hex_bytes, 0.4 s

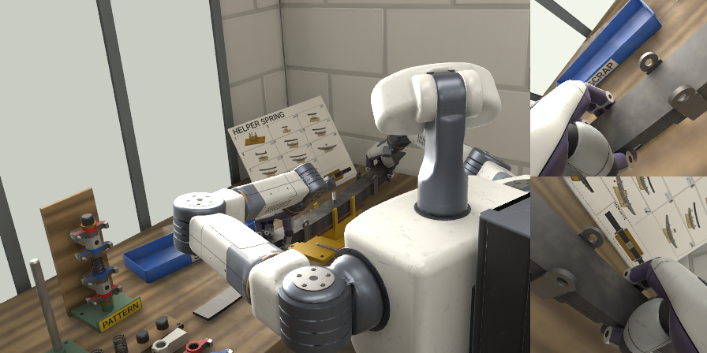R 293 715 1662, 15 96 22, -76 -3 65, 22, tips 17 26 123, 25 66 125, 6 60 123, -10 42 57, -21 41 52. L -38 714 1281, -12 99 -7, 69 3 -72, 25, tips 16 -23 123, 24 -67 125, 6 -59 123, -10 -42 58, -21 -40 52. Base. Camera 1598, -3 38 92, 100 9 0

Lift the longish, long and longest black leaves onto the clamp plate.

7FB7FF7E57F7804804EC98008008008008008008008008007FF80C7FC7FB8157ED8017FE7E0800800800E408008008008008008008008008007FF7EE7DA7FA7E87EA800800800
